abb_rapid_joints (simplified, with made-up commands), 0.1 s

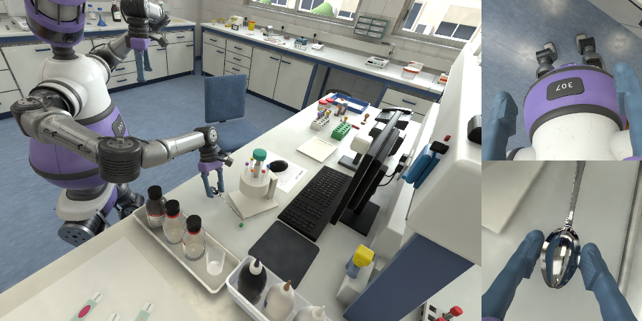R joints 90 37 -103 90 -114 90 -78, 572 -296 963, 20 -41 -89, -75 -65 14, 38. L joints 128 8 -80 93 -51 101 -87, 307 -28 1295, 0 0 -100, 0 -100 0, 100. Torso joints 287. Camera 531 -937 1609, 15 78 -61, 99 -10 11
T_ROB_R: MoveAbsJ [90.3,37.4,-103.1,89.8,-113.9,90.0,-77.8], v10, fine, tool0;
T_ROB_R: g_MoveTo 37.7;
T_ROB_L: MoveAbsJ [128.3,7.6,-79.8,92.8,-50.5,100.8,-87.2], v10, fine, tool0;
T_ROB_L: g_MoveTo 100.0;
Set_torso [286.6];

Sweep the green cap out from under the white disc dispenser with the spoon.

T_ROB_R: g_MoveTo 30.0;
